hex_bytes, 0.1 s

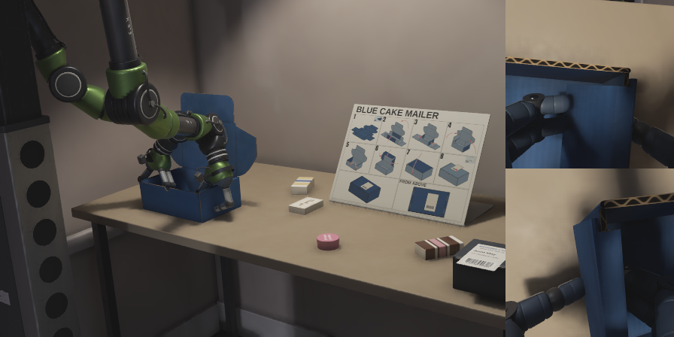R -157 623 1840, -23 97 6, -72 -21 66, 4, tips 0 -11 128, 12 10 129, -12 10 129. L -346 613 1971, -20 95 -25, -76 1 65, 35, tips 0 27 130, 12 -25 131, -12 -26 132. Base. Camera 1423, -2 26 96, 100 7 0

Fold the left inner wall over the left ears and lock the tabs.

800800800800800800FFF800800800800800800800800800800800800800800800BD7800800800800800800800800800800800800
